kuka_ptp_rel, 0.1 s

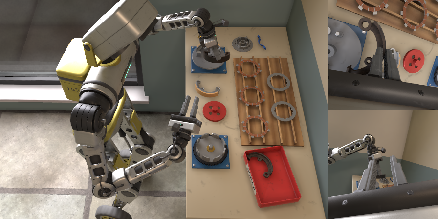R joints 6 21 -26 115 -57 49 -106, 345 23 261, 6 93 35, 90 -21 39, 27. L joints -4 46 19 126 -125 96 35, 390 365 146, 44 -11 -89, 26 -93 24, 5. Torso joints 455. Base. Camera 483 -820 1435, -16 54 -82, 97 25 -2

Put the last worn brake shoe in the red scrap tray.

R: PTP_REL {A1 1.71, A2 -0.58, A3 -0.60, A4 -2.45, A5 0.97, A6 -0.49, A7 3.11}
L: PTP_REL {A1 1.64, A2 -1.34, A3 -0.41, A4 -1.03, A5 1.75, A6 -1.45, A7 -0.11}
L: GRIP(0.0)
